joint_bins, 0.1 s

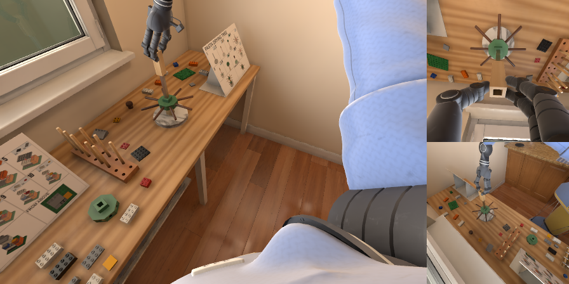R joints 114 35 -106 90 -67 15 17, 922 -137 345, 26 26 -93, -68 74 2, 26, tips 0 -25 176, 15 24 178, -15 23 178. Torso joints 587. Base. Camera 128 -37 689, 59 -26 -76, -40 -91 0

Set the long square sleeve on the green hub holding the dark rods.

127 128 128 129 129 127 128 19 128 128 128 128 128 128 128 128 128 128 128 128 128
